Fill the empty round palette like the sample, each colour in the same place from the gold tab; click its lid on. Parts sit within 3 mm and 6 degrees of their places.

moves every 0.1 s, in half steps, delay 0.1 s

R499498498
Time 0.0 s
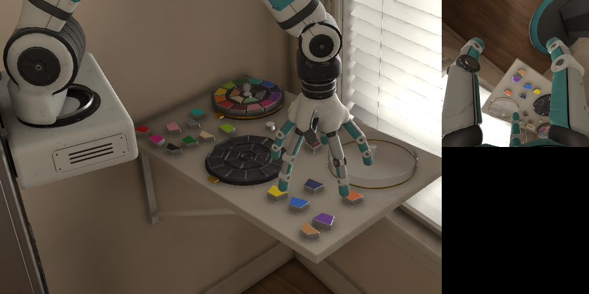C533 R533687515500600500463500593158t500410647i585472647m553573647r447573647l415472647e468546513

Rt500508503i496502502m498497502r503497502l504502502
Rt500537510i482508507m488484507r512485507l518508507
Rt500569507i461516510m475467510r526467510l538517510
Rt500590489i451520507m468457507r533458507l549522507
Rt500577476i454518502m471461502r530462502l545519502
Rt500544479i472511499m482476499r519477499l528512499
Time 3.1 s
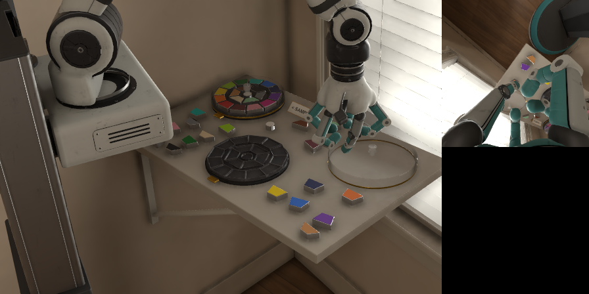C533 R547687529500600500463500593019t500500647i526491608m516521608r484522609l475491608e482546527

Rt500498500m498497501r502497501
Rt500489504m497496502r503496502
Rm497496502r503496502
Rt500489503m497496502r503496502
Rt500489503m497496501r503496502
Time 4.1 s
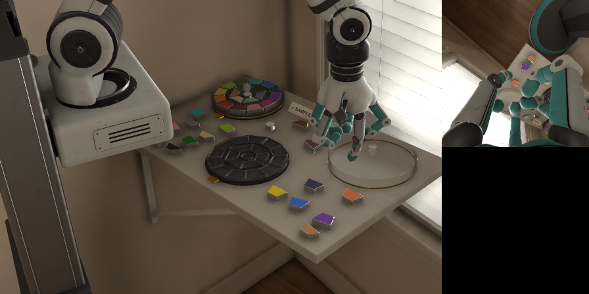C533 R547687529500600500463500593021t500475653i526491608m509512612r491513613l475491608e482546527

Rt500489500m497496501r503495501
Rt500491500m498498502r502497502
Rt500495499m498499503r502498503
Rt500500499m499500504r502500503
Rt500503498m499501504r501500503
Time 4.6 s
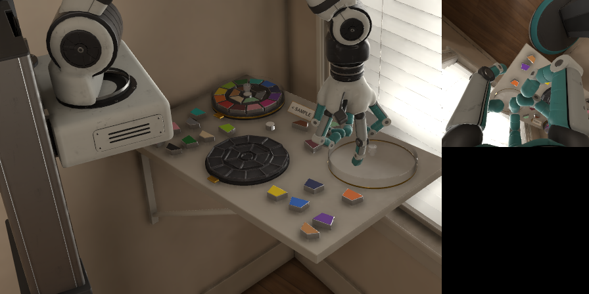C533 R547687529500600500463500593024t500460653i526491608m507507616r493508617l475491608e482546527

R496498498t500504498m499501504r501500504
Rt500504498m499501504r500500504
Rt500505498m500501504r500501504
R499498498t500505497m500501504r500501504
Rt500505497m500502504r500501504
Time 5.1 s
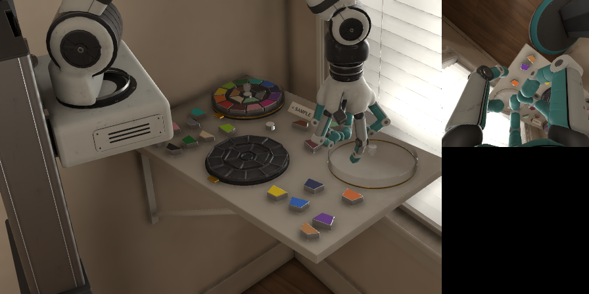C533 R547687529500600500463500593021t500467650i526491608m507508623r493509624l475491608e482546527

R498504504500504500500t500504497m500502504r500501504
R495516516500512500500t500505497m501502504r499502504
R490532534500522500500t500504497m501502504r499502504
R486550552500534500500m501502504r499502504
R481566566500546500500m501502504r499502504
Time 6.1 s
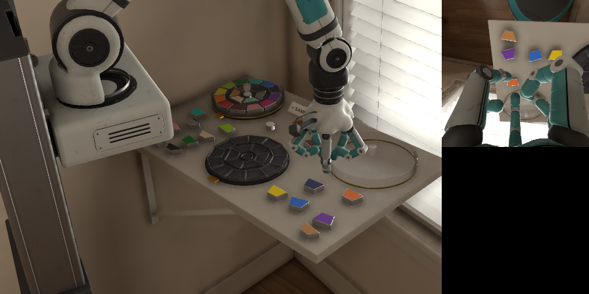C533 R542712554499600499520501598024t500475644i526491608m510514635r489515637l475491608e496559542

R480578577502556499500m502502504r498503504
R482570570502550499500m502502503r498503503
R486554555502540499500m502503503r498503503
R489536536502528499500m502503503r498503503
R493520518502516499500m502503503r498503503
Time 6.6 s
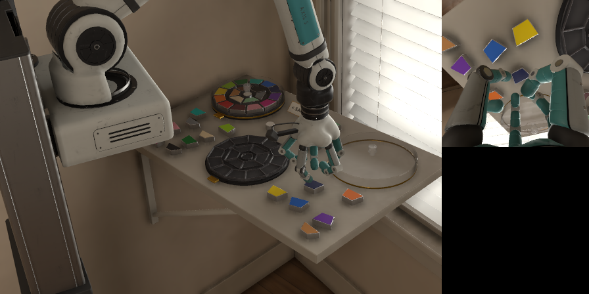C533 R537733575500600499565501576032t500474645i526491608m513518641r486519643l475491608e503575558

Rm502503503r498503503
R500498500m502503503
Rm502503503
Rt500498501
hold
Rt500498501
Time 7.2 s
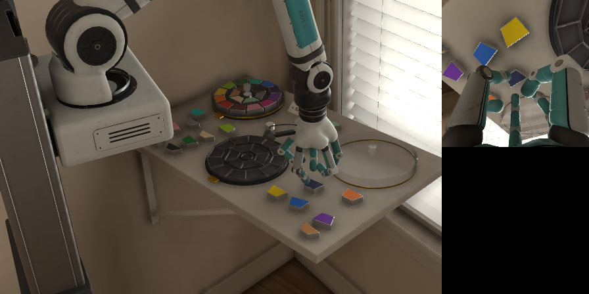C533 R537735577500600500568500573040t500472646i526491608m517523647r483523646l475491608e504577561

R500498497
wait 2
R499498496
hold
R499500498
R499514498
R498528497
R498532497
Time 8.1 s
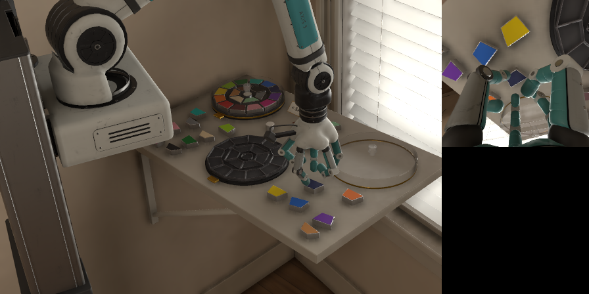C533 R537736577500600500568500573040t500472646i526491608m517523647r483523646l475491608e504578561

R499524498
R498512497
R498502497
hold
hold
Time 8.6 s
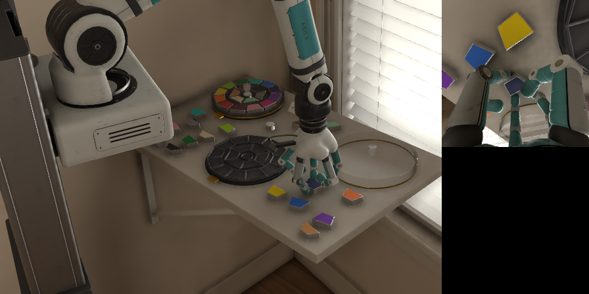C533 R537742577500600500568500573040t500472646i526491608m517523647r483523646l475491608e507583562

Rt500506500m496495500r503495500
hold
Rr503496500
hold
Rt500504500m498496499r503497500
Rt500505500m497495499r504495499
Rt500506499m496493498r505494499
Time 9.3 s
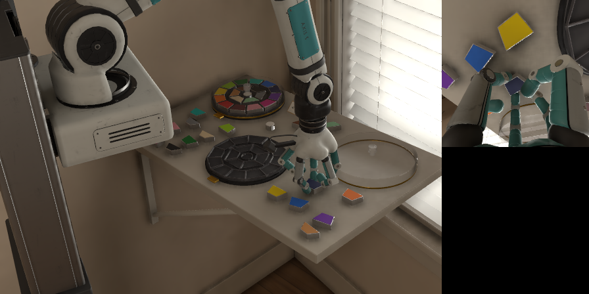C533 R537742577500600500568500573032t500476647i526491608m514520647r486519647l475491608e506583562

Rt500507498m496493497r504493497
Rt500508496m496492496r504493496
Rt500508494r501494497
hold
hold
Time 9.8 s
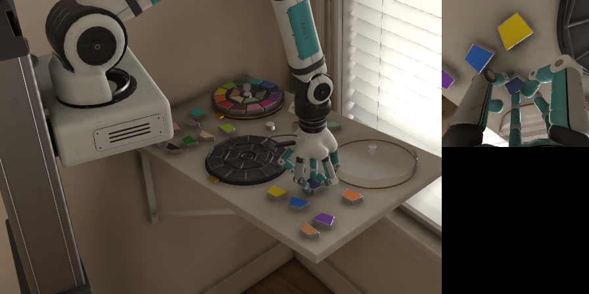C533 R537742577500600500568500573029t500477647i526491608m513518647r487518647l475491608e506583562

R499478498
R498456501500502500500
R494448512500508500500
R484454529500514500500
R473468555500526500500
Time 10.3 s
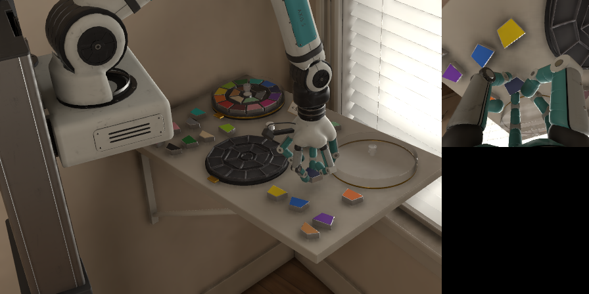C533 R536733579500600500571500570029t500476646i526491608m513518647r487518647l475491608e503577561

R463482574500536500500
R455492590500544500500
R451496598501548502500
R454502593501548502500
R459506580500542500500
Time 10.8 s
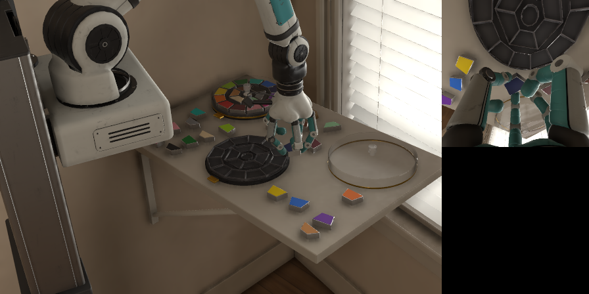C533 R525730602500600499592500540029t500476646i526491608m513518647r487518647l475491608e494574573

R470512557502530499500
R482516536503520500500
R492510516
R497502502500504500500
hold
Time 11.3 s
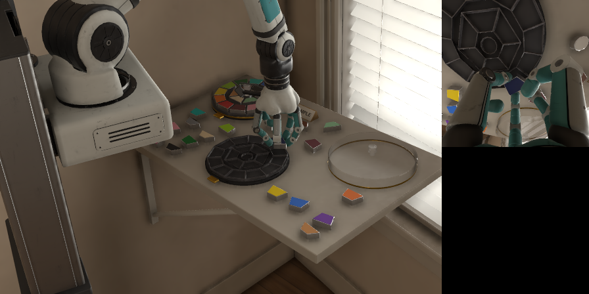C533 R520733614500600500598500520029t500476646i526491608m513518647r487518647l475491608e489579582

hold
R499508498503498500500
R499518498
R500520497
R500514497
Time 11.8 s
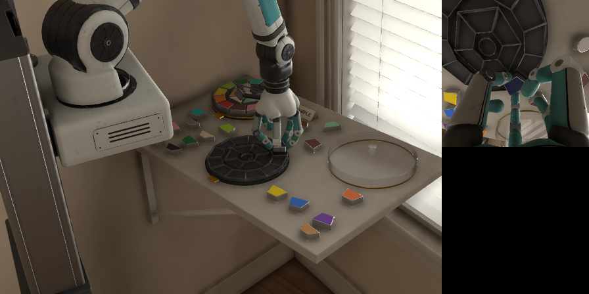C533 R519736614500600500598500520029t500476646i526491608m513518647r487518647l475491608e490580583

R498508497
R499500498
hold
hold
Rt500494500m503504500r497504500
Rt500491500m504505500r496505500
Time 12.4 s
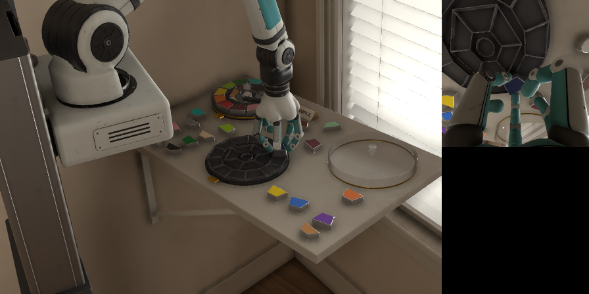C533 R520738614500600500598500520029t500476646i526491608m513518647r487518647l475491608e490582583

Rt500489499m504505499r496505499
Rt500495500m503504500r498503500
Rt500502500m501501500
Rt500505501
hold
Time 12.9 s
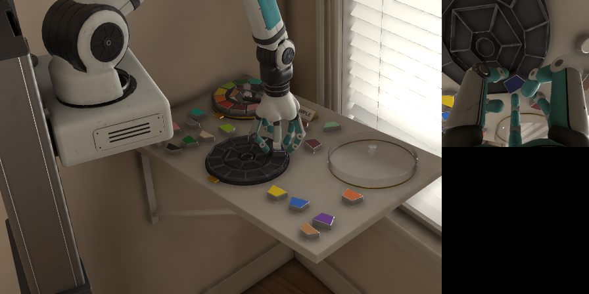C533 R520738614500600500598500520043t500468646i526491608m517523647r483523647l475491608e490582583

hold
hold
R498478497
R497458500500498500500
R489464508500490500500
R475484521500478500500
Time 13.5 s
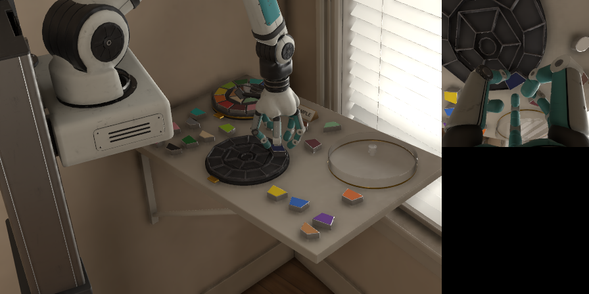C533 R519734614500600500598500520041t500471647i526491608m517523647r483523647l475491608e489579582

R458496541500460500500
R442496560500446500500
R429498572500434500500
R421498578500428500500
R419498582500426500500
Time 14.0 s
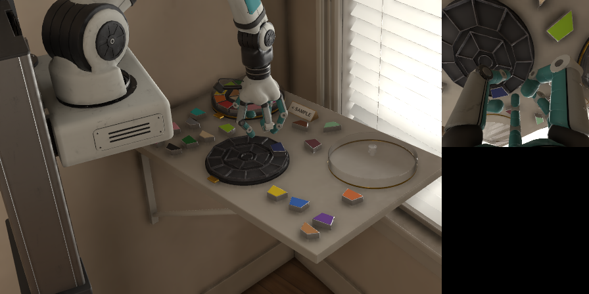C533 R507732627500600500582500558041t500471647i526491608m517523647r483523647l475491608e480578589

R419498582501426502500
R420498581501426502500
R420498581501426502500
R419498582500428500500
R420498581502430499500
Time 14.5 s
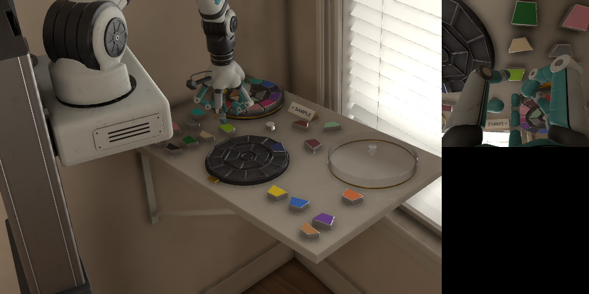C533 R486732650500600500525501597041t500471647i526491608m517523647r483523647l475491608e465583600

R427502573501438502500
R437506563501446502500
R456512545501460502500
R470516527501476502500
R486510511503490500500
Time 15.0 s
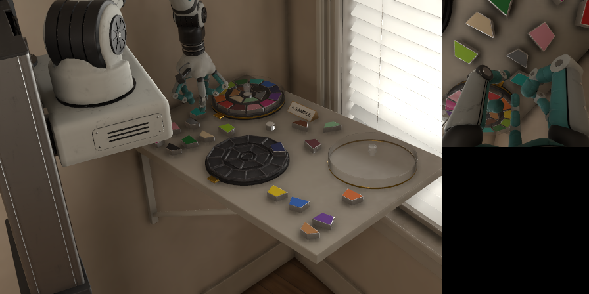C533 R468734669500600499471501596041t500471647i526491608m517523647r483523647l475491608e454591607

R494502502502496499500
hold
hold
hold
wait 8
R499510498
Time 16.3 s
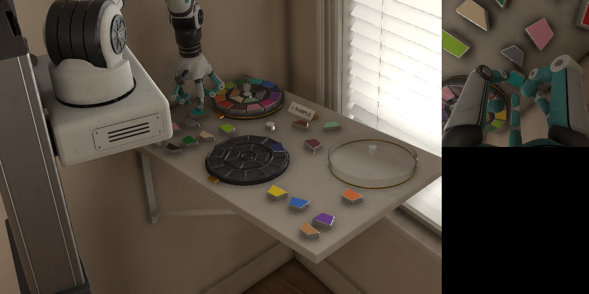C533 R466735671500600500466500594041t500471647i526491608m517523647r483523647l475491608e453593608

R499524498
R500528497
R499522498
R499512496
hold
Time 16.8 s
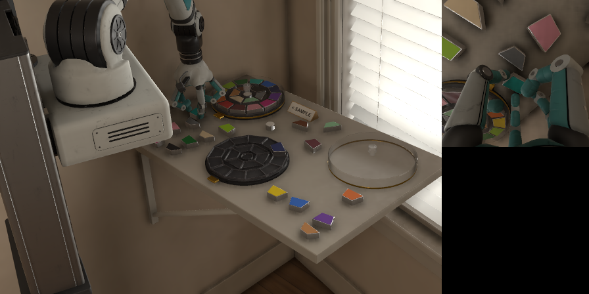C533 R467740672500600500466500594041t500471647i526491608m517523647r483523647l475491608e453598610

hold
R499498498
Rt500506500m498497500r503497500
hold
Rt500505500m498497500
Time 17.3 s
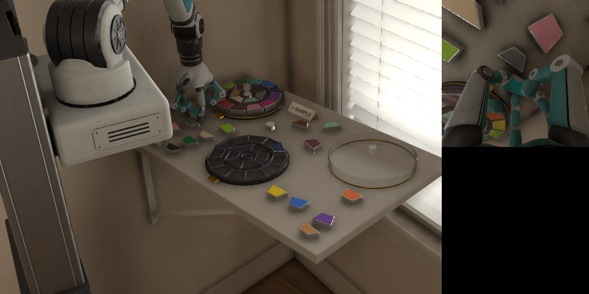C533 R466742671500600500466500594037t500474647i526491608m516522647r484522647l475491608e453598610

Rt500503500
Rt500504499m498496499r501497499
Rt500506499m497495499r502496498
Rt500507498m496494498r502495497
Rt500507497m496493497r503495497
Rt500507496m495492496
Rt500507495m494491495r504497498
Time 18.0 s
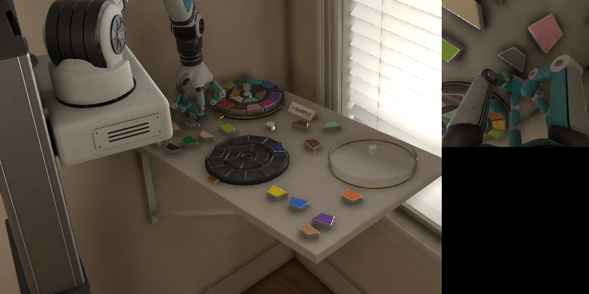C533 R466741671500600500466500594032t500477647i526491608m515521647r485519646l475491608e453598610

hold
hold
R499476498
R501454494
R508448487500498500500
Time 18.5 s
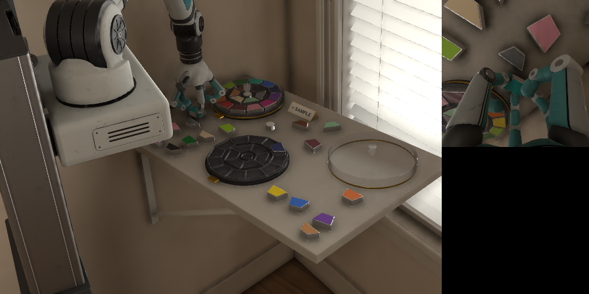C533 R466738672500600500466500594032t500477646i526491608m515520647r485519646l475491608e453597610

R519454476500492500500
R536466461500486500500
R551480445500480500500
R562492432500476500500
R569496425500474500500
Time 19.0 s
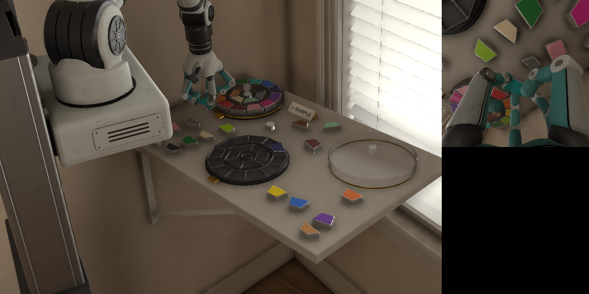C533 R476730662500600500455500589032t500477646i526491608m515520647r485519646l475491608e457585604

R571498421500474500500
R571498421500474500500
R570496423500476500500
R569498425499476498500
R563502431499478498500
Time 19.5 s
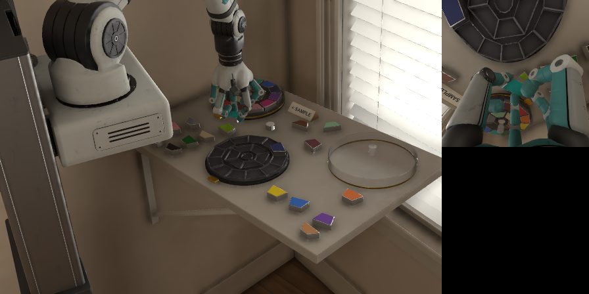C533 R495730641499600500435499576032t500477646i526491608m515520647r485519646l475491608e470579596

R553506441500482500500
R538512454500488500500
R525516469499492498500
R511512484
hold
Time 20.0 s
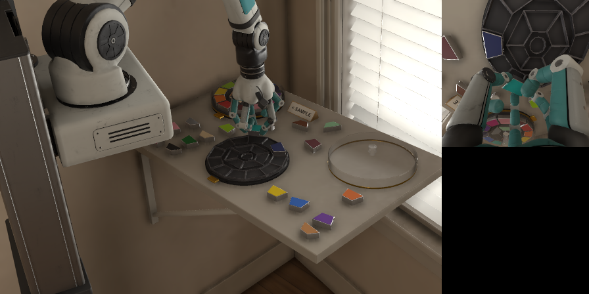C533 R506733629500600500426500567032t500477646i526491608m515520647r485519646l475491608e480579590

hold
hold
R498508497
R496516498
R496518498
R499514498
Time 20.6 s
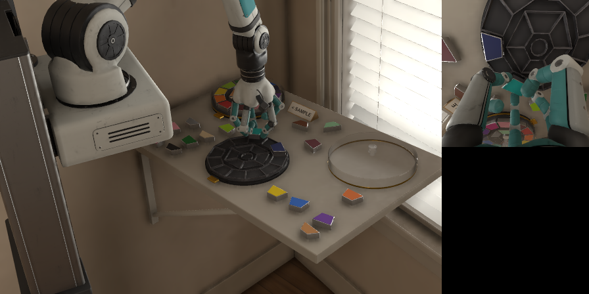C533 R506735629500600500426500567032t500477646i526491608m515520647r485519646l475491608e480581591

R500508497
hold
hold
hold
R499498498t500493500m504506500r496506500
Rt500489500m504505499r496505499
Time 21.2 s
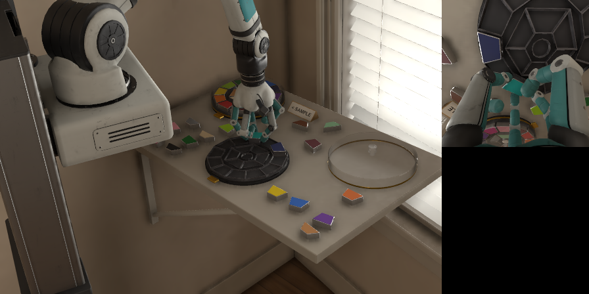C533 R506738629500600500426500567032t500477646i526491608m515520647r485519646l475491608e481583592

Rt500489499
Rt500496500m502503500r499502500
Rt500503501m500501501r501500501
Rt500505501
Rm499499500
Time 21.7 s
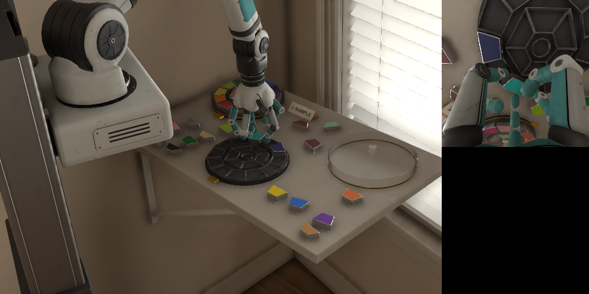C533 R506738629500600500426500567045t500469646i526491608m519526647r482523646l475491608e481583592

hold
hold
R499476498
R499458496500502500500
R504464482500510500500
R509484461500518500500
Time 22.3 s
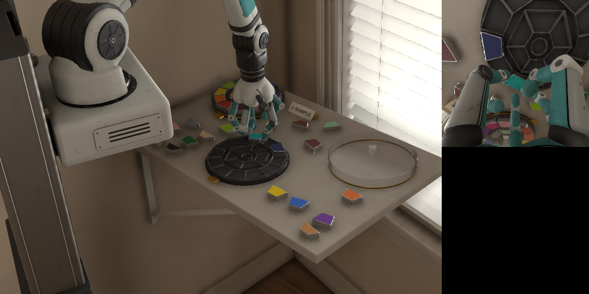C533 R506733629500600500426500568042t500471646i526491608m518525647r483523646l475491608e480580591

R520494436500532500500
R526498411500546500500
R532498392500556500500
R535498382500564500500
R535498380502568499500
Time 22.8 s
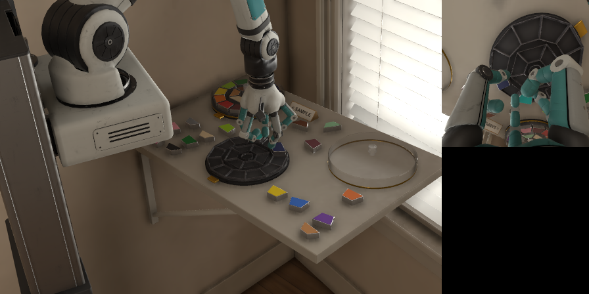C533 R512732610500600500454500589042t500472646i526491608m518525647r483523646l475491608e486574581

R536498377500570500500
R536498377500572500500
R535498380499572498500
R531502390497566500500
R527508405498556501500
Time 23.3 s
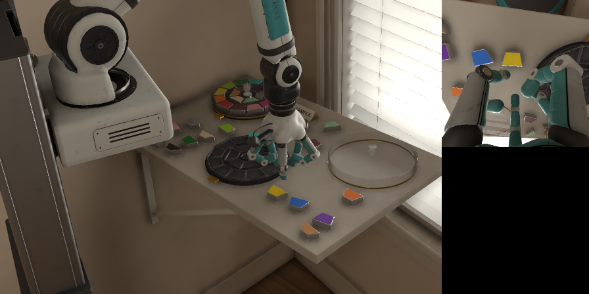C533 R521731577500600501519499598042t500472646i526491608m518525647r483523646l475491608e498571563

R521514430500542500500
R513518453499528498500
R506512478499514498500
hold
hold
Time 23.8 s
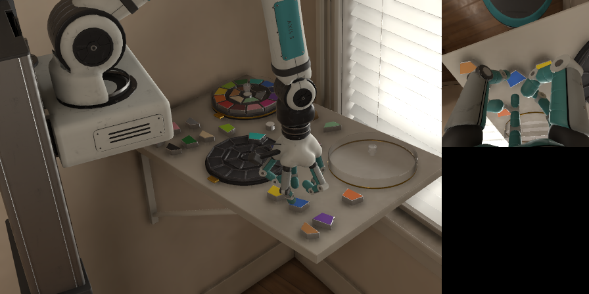C533 R526735561500600500551500586042t500472646i526491608m518525647r483523646l475491608e505573552

hold
R498512497
R498528497
R499530498
R499524498
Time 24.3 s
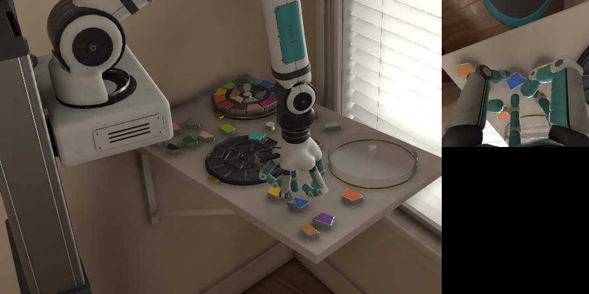C533 R526737561500600500551500586042t500472646i526491608m518525647r483523646l475491608e506576553

R499512498
hold
hold
Rt500506500m496495500r504495501
hold
Rm496494500
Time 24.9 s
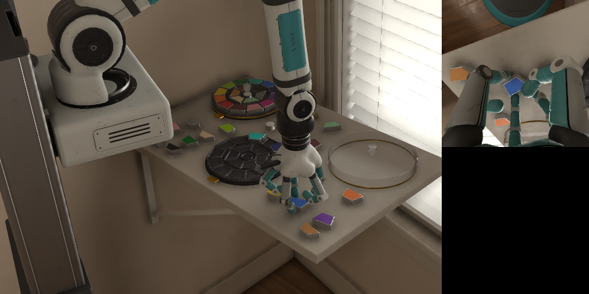C533 R526742561500600500551500586040t500473646i526491608m517524647r483522646l475491608e508579553

Rt500502500
Rt500503500m498497500r503496498
Rt500505500m497495499r504495497
Rt500506499m497494498r505494496
Rt500507498m496493497
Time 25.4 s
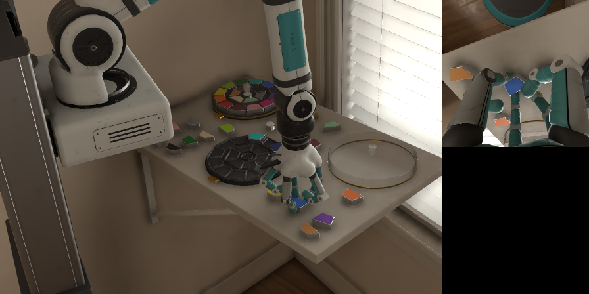C533 R526741561500600500551500586031t500476648i526491608m514519648r487519647l475491608e508579553

Rt500508496m496492496r504493496
Rt500508495m496492495r503493497
hold
hold
R499478498
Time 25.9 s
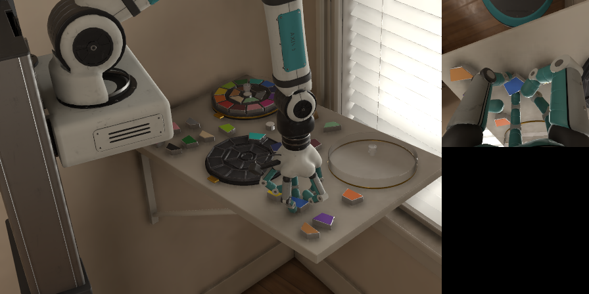C533 R526741561500600500551500586029t500476647i526491608m513518646r488518646l475491608e508579553

R498456501
R497450512
R493456530500502500500
R489468556500506500500
R484480579500508500500
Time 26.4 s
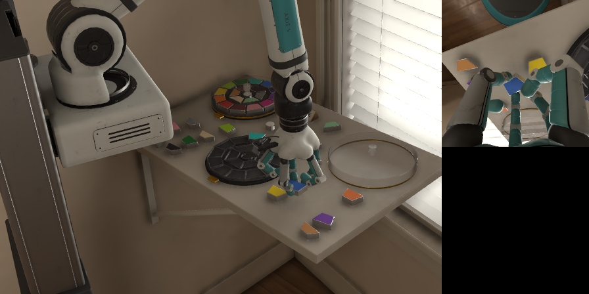C533 R525731566501600500552500585028t500476647i526491608m513518646r488518646l475491608e502571554

R480490597500510500500
R479496607500512500500
R476498609501514502500
R476498609501516502500
R476498609501518502500
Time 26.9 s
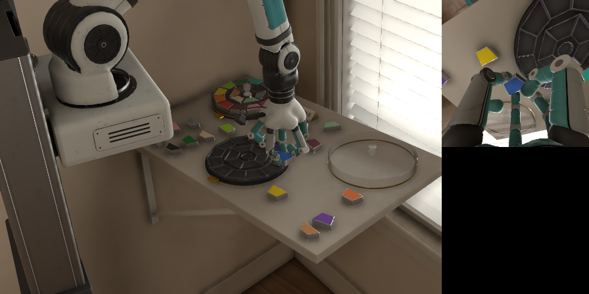C533 R520730594500600499562500579028t500476647i526491608m513518646r488518646l475491608e493571570

R477500607502518499500
R480502597502518499500
R483506582503516500500
R488512561503512500500
R491518539501508502500
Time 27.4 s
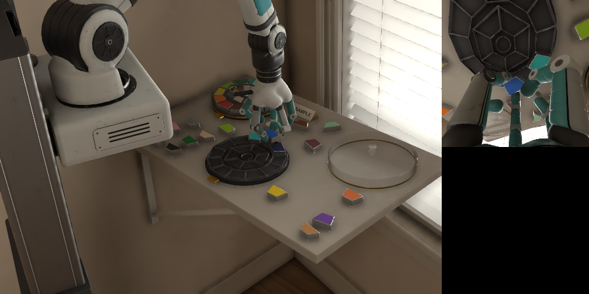C533 R515731620500600500573500568028t500476647i526491608m513518646r488518646l475491608e485577584

R495512516
hold
R500496497502500499500
hold
R499498498
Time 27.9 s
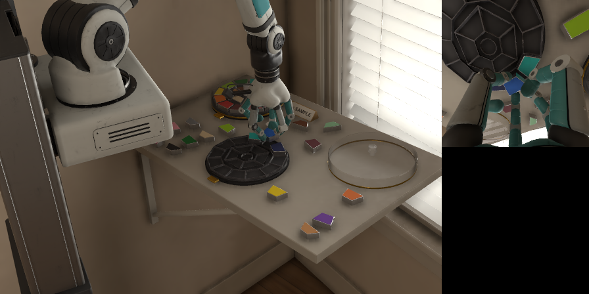C533 R515733624500600500575500566028t500476647i526491608m513518646r488518646l475491608e485580587

R498500497
R498508497
R499516496
R500520497
R499516498
